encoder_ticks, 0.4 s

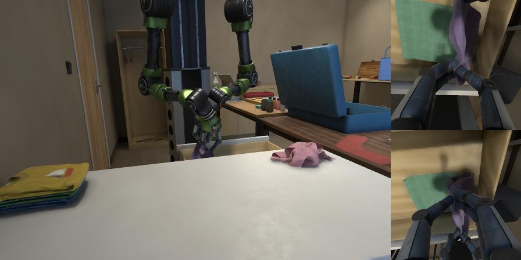R joints -15 -23 111 33 -74 116, 296 -110 800, -10 -6 -99, -26 -96 8, 0, tips 0 -11 145, 12 3 146, -12 4 147. L joints -64 -23 108 32 -50 125, 180 -77 800, 7 -11 -99, -24 -97 9, 0, tips 0 8 144, 12 -4 147, -12 -3 146. Torso joints 699. Base. Camera 1209 -644 1149, -86 44 -24, 47 88 -4
1883,1783,3306,2428,1205,3368,0,0,-11,145,12,3,146,-12,4,147,1322,1790,3277,2408,1480,3469,0,0,8,144,12,-4,147,-12,-3,146,699,0,0,2048

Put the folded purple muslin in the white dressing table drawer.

1823,1803,3291,2402,1232,3431,0,0,13,132,12,-14,137,-12,-15,137,1375,1761,3288,2462,1472,3396,0,0,-14,132,12,16,136,-12,13,137,699,0,0,2048
